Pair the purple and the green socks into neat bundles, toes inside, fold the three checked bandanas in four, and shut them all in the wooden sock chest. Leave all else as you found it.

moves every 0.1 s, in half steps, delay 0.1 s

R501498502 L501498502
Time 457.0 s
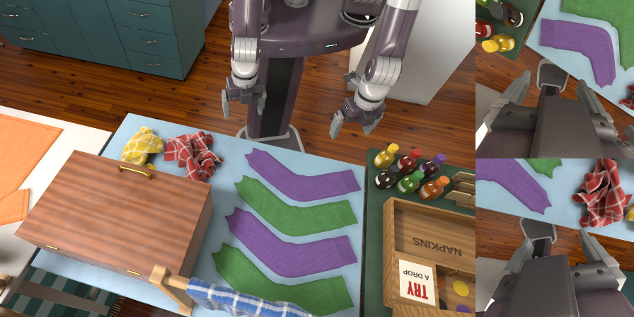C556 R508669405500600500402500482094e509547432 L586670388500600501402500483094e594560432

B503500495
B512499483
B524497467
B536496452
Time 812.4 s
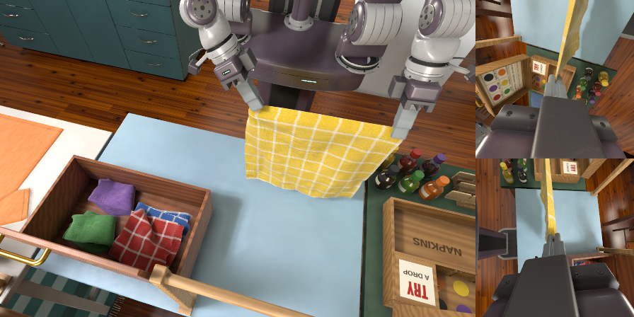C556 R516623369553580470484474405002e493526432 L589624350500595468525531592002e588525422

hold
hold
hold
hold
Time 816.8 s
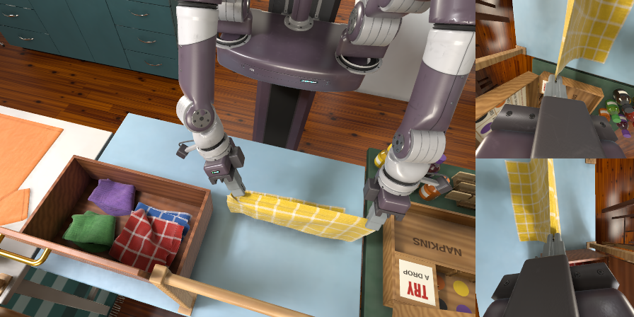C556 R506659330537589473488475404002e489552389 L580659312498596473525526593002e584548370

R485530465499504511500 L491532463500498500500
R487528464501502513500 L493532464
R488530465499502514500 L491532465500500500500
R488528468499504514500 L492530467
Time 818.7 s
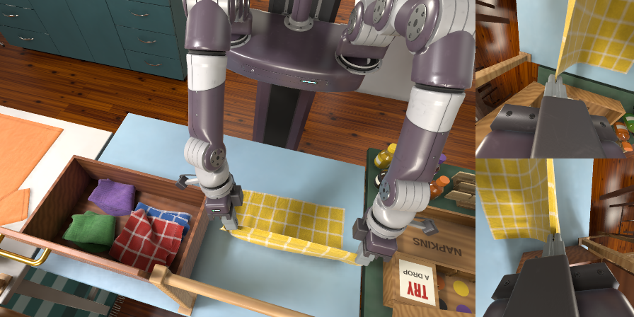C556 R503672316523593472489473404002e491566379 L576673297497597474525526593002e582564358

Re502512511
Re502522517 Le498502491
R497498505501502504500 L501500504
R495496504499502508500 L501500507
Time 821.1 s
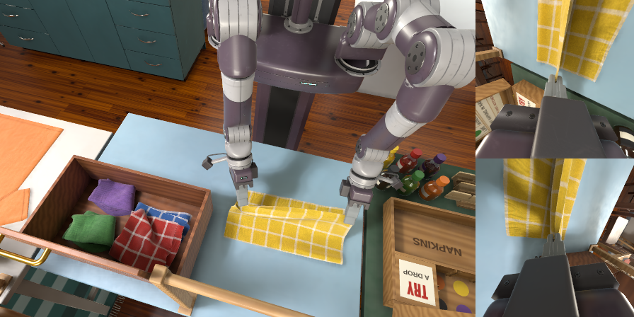C556 R510699344510587452524451416002e502580383 L584698331495588452525547585002e587580352

R505532524493476501500 L505534527491500508500
R507532523493476498500 L505534524492500509500
R506526519495478497500 L506530522492502509500
R505514512497484497500 L503520516495502507500
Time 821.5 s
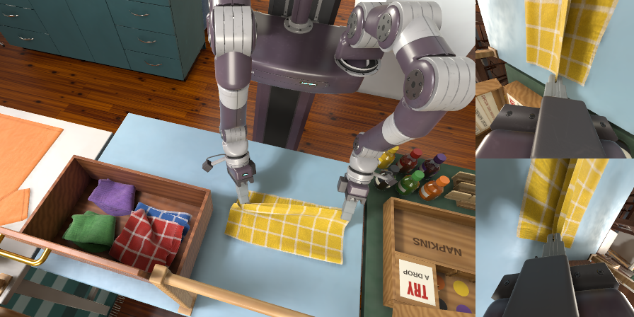C556 R511705348517586451536448422002e500586382 L585705336491585448523553582002e591588350

R502506506499490498500 L501510510497500505500
L500502506
hold
hold
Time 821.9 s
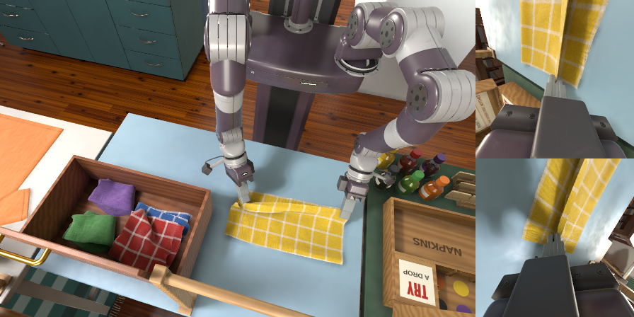C556 R511707349522585451541447426002e498589382 L586708338487583446521556581002e595593350

hold
hold
R498500501
hold
hold
R498498501
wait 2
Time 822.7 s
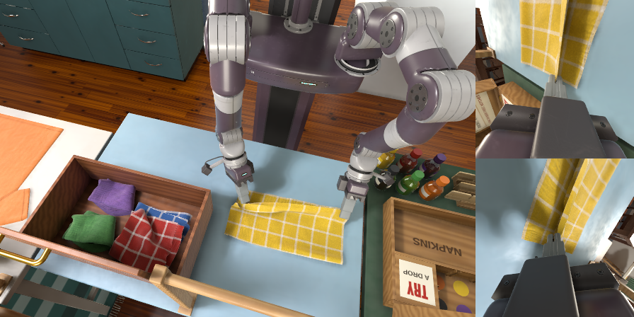C556 R511707349522585451541447426002e498589382 L586708338487583446521555581002e595593350

R501500507499498498500 L498500504
R502502514499496498500 L500502506
R505506524499492498500 L501506507
R508510530497488497500 L502510509
R509514535499488496500 L502512511
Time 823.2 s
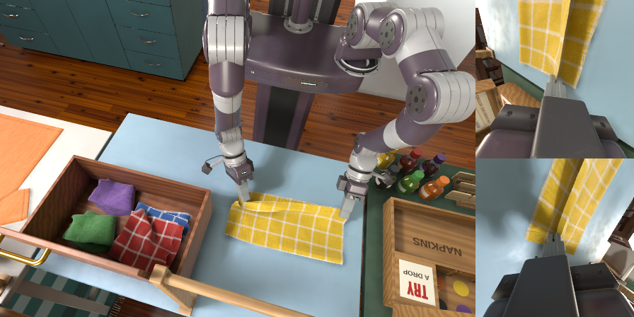C556 R512708352524584452543446428002e497590382 L586709339488583446521555581002e595594350

R509516532499488496500 L502514511
R507512526499490496500 L501512510
R506508519499492498500 L501508507
R504504510499496498500
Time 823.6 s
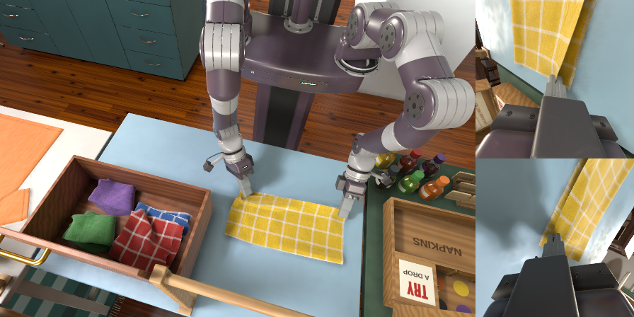C556 R514711358531583453548444432002e495594382 L586712341487583446521555581002e596599350

L501500504
hold
hold
R499498508 L498498501
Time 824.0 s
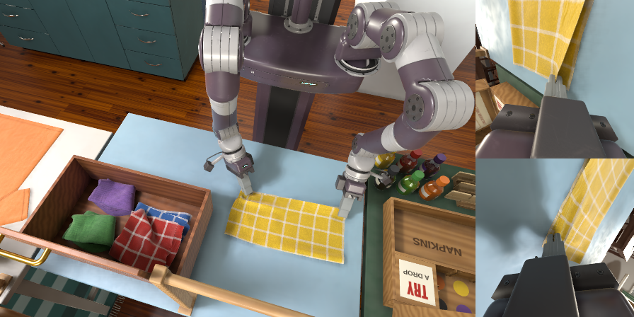C556 R514712359532583453548444433002e495595382 L586713341488583446521555581002e596599350

R500498516
R500500518
R499500517
R499498511
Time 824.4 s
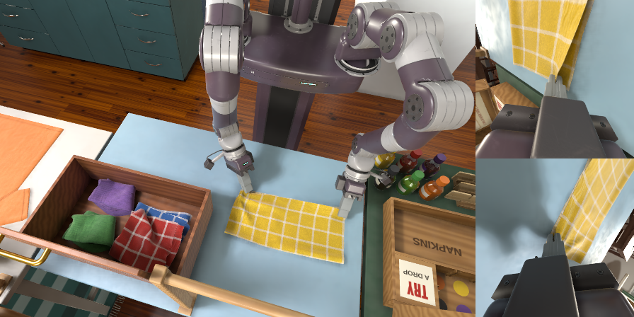C556 R514712361532583453548444433002e495595382 L586713341488583446521555581002e596599350

hold
hold
hold
R500498503500500500516 L500498503500500500514
R498498504 L500496503
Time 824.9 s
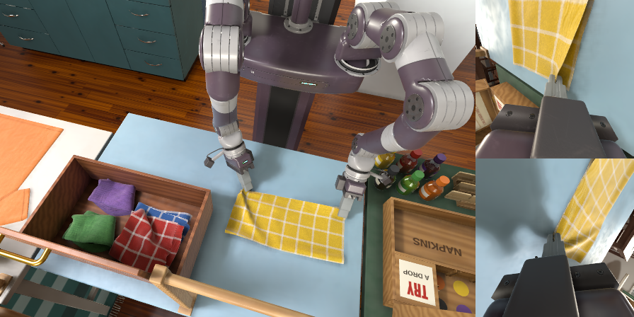C556 R514712362532583453548444433002e495595382 L586713341488583446521555581002e596599350

R494496505 L500492506
R489494509 L501488510
R480492517 L504484517
R476490524 L506480522
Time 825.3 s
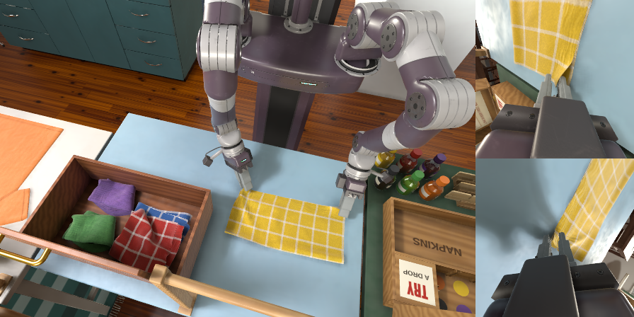C556 R512711364532583453548444433018e492594383 L587711343488583446521555581016e597598350

R474488525 L504478523
R477486525 L503476519
R481482521 L502476517
R486478520 L500478516
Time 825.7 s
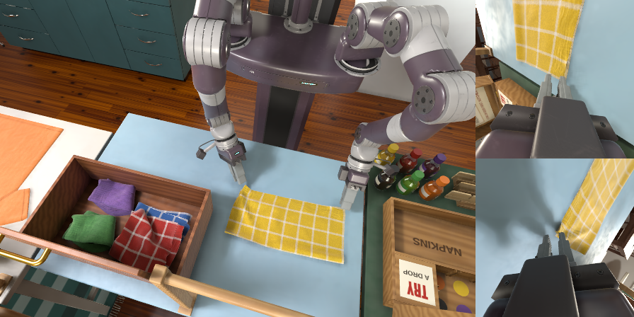C556 R507708369532583453548444433018e486592385 L588706347488583446521555581016e599594351

R489474518 L499478511
R492472515 L498478510
R494478511 L497482505
R497484508 L498490504
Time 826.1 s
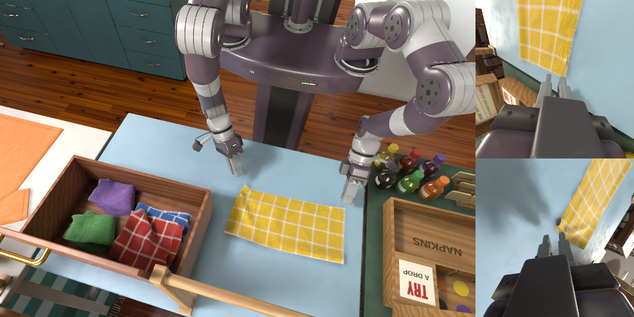C556 R505703372531583453548444433018e483587387 L587702349488583446521555581016e599590352

L498494501
hold
hold
hold
R491488502500502500482 L496498501501498502526
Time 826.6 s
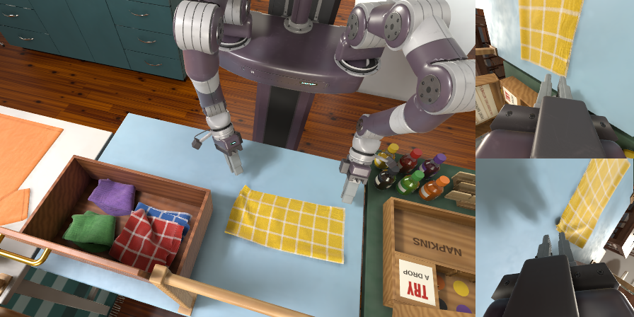C556 R505702372532583453548444433018e483586387 L587701348488583446521555581016e599590352

R484476503500506500500 L487496501505494503500
R469458503500512500500 L475492498508488506500
R456444501502516499500 L466490498512482508500
R445434498503518500500 L459488496515476511500
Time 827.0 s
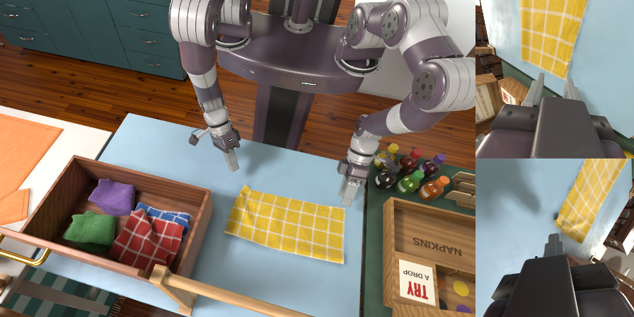C556 R502697372529583452545444431000e481581389 L585701348488585448516553583042e594588352

R439432494503520500500 L455488494516474512500
R435434490504522499500 L451490495518474511500
R437442486506522498500 L451490495516472510500
R437450483505520496500 L449492496516472512500
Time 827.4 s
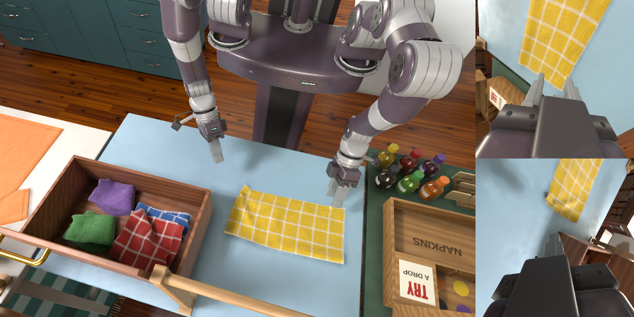C556 R488682370522584450532446423000e473563399 L574699346490590457493542590042e576579354

R439458482505520496500 L449496496516472512500
R446468481506518495500 L451498495516474512500
R450476480508516493500 L449498496516474512500
R451482477508516493500 L449498496516472512500
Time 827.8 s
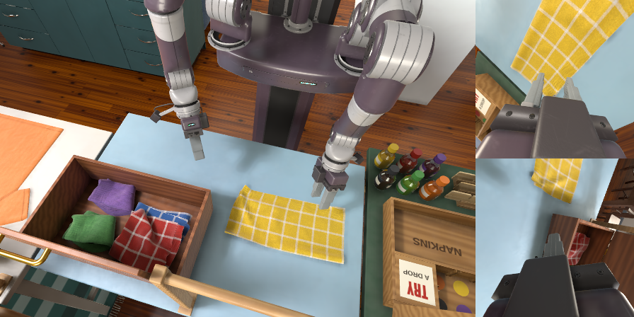C556 R476674365519585451519448417000e469556403 L563698345490593466471530591042e566575358

R449482472509514492500 L449500496515472511500
R451482468511514491500 L449500496516472510500
R450484464511514491500 L449500496516472510500
R447486461511514488500 L448500498517472507500
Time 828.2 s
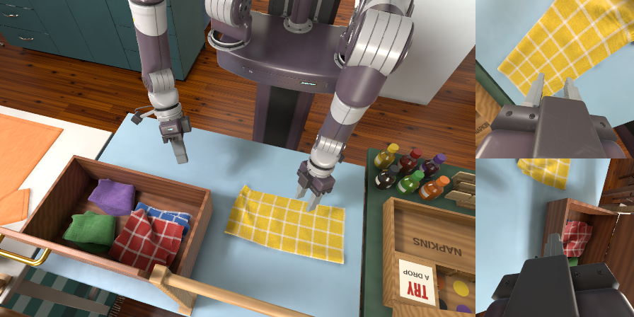C556 R466671360519587455509453412000e465554403 L553698344489596473452519586042e560573360

R449486460511514488500 L448500498515470505500
R452486460511512488500 L445500498514470504500
R455486457512512487500 L443500499514470504500
R458490457512512487500 L442502500515470502500
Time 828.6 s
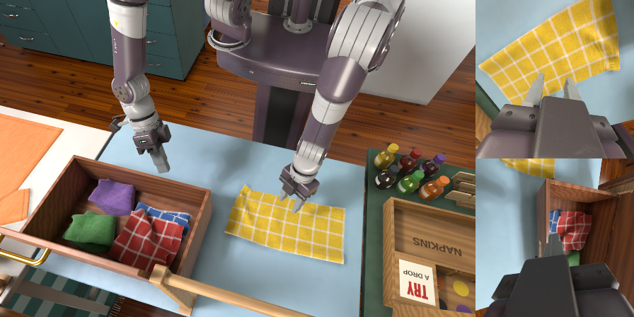C556 R454668350524589461495461408000e459556399 L540699343491598483432507573042e551573364

R462492459512512490500 L442502500514470501500
R466496458511512491500 L440502502513470499500
R469502455509512492500 L437502504511470498500
R467520449510512494500 L435510504510468496500
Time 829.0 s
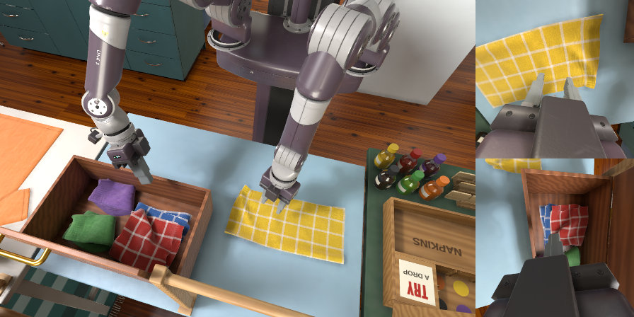C556 R446668340528590468485471405000e456563395 L528700342494599491417500556042e543576366

R466538445510512494500 L436522505510470496500
R470556447510510494500 L440530504507472496500
R475566453507510496500 L447532506506476495500
R481570460507508499500 L453528507503480495500
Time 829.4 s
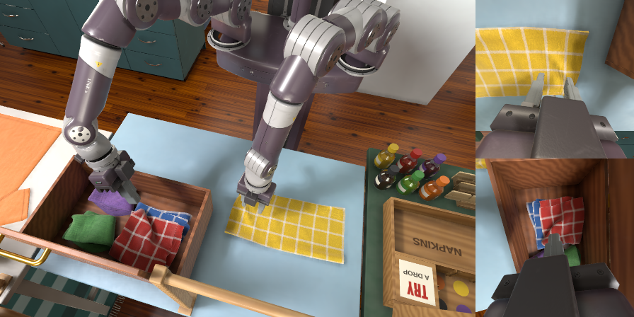C556 R439677329530592474477481405000e451582387 L514705343499600497407501537042e535586369

R487566466506506500500 L458526507502482496500
R493550474 L470520505502486499500
R500532484501504502500 L481512503502492499500
R502514493 L491504502500496500500
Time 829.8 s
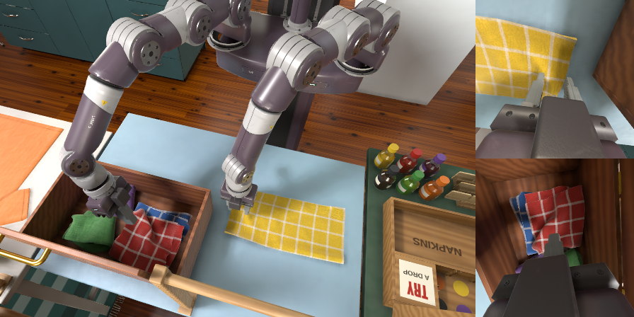C556 R436690322530593477473485405000e451598384 L506710344503600499403503526042e531594371

hold
hold
hold
hold
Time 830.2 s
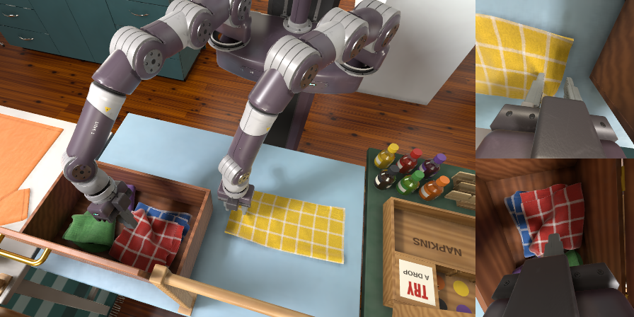C556 R436691322529593477472485405000e451599383 L505711344503600499403503525042e530594371

hold
R504496502 L504498499
R507496502
hold
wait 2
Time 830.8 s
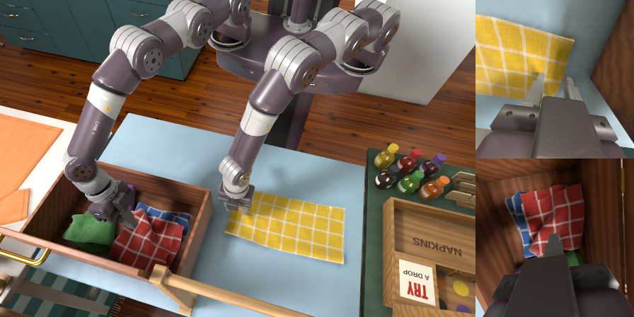C556 R436691321529593477472485405000e451598383 L505711344503600499403503525042e531594371

L503508500
L504518502
L504522502
L503522500499500498500
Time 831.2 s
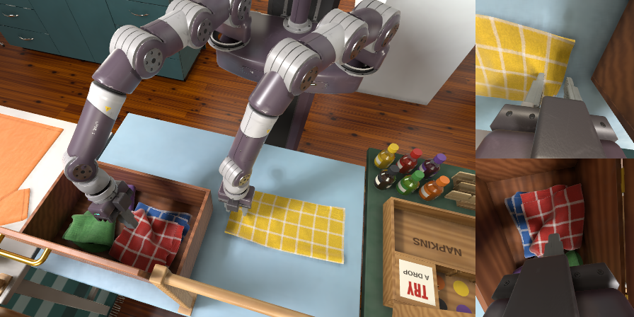C556 R436691321529593477472485405000e451598383 L505713344503600499403503525042e530597370

L503514500
L501504502500500500500
hold
R501498502
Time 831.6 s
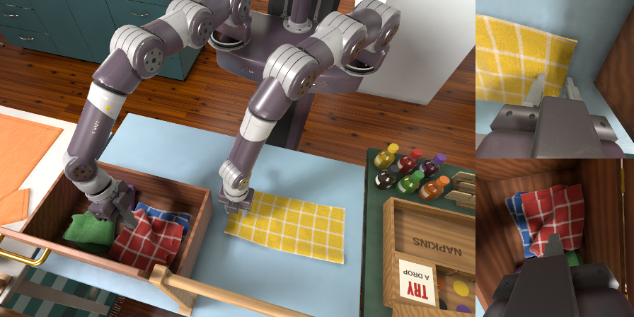C556 R436691322529593477472485405000e451598383 L505715343504600499403504525041e530599370

L503502503500500500490
L507502502500500500490
L513502499499500498490
L514502498499500498490
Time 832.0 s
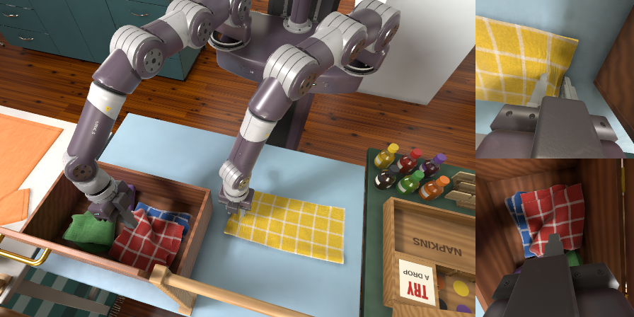C556 R436691322529593477472485405000e451598383 L506715343504600499403504525031e530598370

L517502498500500500490
L516502500500500500490
L516504500500500500490
L514504498500500500494
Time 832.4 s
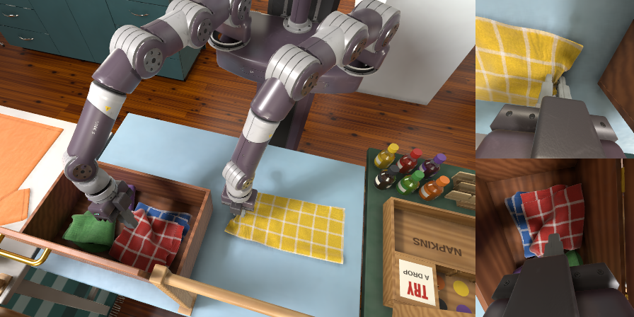C556 R436691322529593477472485405000e451598383 L508715343504600499403504525012e531598369

L516504500500500500494
hold
hold
hold
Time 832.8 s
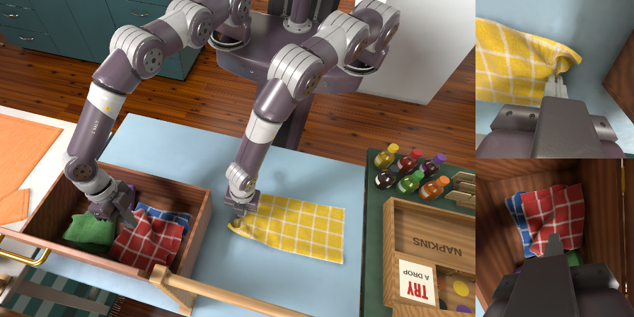C556 R436691322529593477472485405000e451598383 L509715342504600499403504525003e532597368

R500502500 L507498502
R496510498 L507492502
R490522498 L506480500
R486530499 L504468502
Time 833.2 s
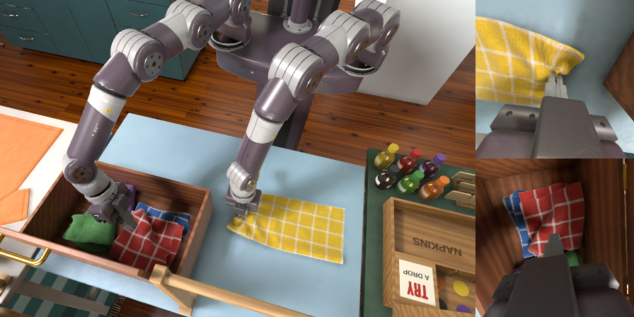C556 R435694321529593477472485405000e450603383 L510714342504600499403504525003e533595368

R484530500 L506460500
R487528501 L510460499501500502500
R491526502 L514460498
R495524504 L519460497501500502500
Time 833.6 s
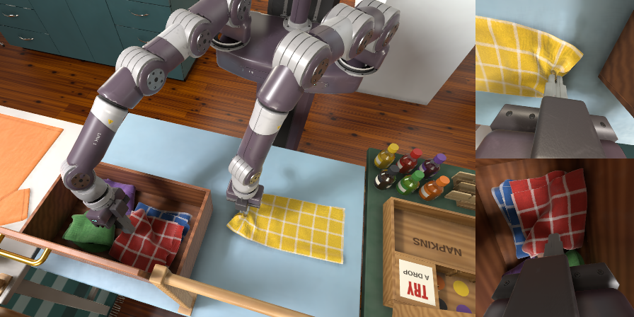C556 R432701321529593477472485405000e449614384 L512706342503600499403503525002e535587369

R495520504498500501500 L521460497500500503500
R497518505 L526460496501500504500
R498514507 L529462496
R498510507 L530466495501500502500
